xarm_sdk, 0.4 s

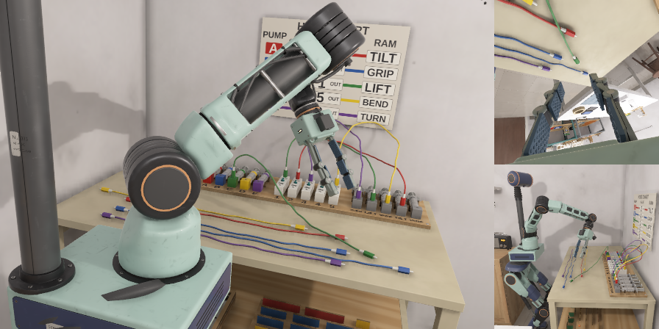R 458 -259 958, -30 -54 -79, 77 -62 13, 50. Camera -521 -281 1295, 92 24 -31, 28 -96 7
arm.set_servo_cartesian([457.9, -259.2, 957.7, 170.8, 37.0, 45.8])
arm.set_gripper_position(310)

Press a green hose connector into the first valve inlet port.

arm.set_servo_cartesian([432.5, -313.1, 888.9, 179.7, 53.1, 61.1])
